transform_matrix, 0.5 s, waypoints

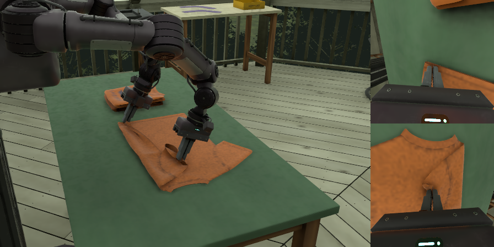R 466 -146 32, -40 0 -92, -91 -2 40, 4. L 373 207 23, -50 -1 -87, 87 2 -50, 3. Base. Camera 76 -1145 664, 34 84 -43, 93 -37 0
right matrix: 0.017 -0.915 -0.403 0.466 -1.000 -0.017 -0.004 -0.146 -0.004 0.403 -0.915 0.032; gripper: 0.004
left matrix: -0.020 0.866 -0.500 0.373 1.000 0.016 -0.012 0.207 -0.003 -0.500 -0.866 0.023; gripper: 0.003
base: 0.000 0.000 0.000

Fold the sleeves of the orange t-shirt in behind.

right matrix: 0.016 -0.917 -0.398 0.449 -1.000 -0.016 -0.004 -0.146 -0.003 0.398 -0.917 0.040
left matrix: -0.020 0.871 -0.490 0.369 1.000 0.016 -0.012 0.206 -0.003 -0.490 -0.872 0.023; gripper: 0.000
base: 0.001 0.000 0.000
